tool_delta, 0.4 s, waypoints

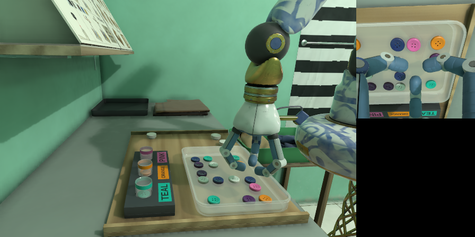R 156 232 411, -1 100 0, -44 -1 -90, 23, tips 0 -20 132, 17 10 132, -16 9 132. Base. Camera 1092, 1 28 96, 100 -2 0

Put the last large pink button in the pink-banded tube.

R514489516501500503502t500500501i500501500m499501500
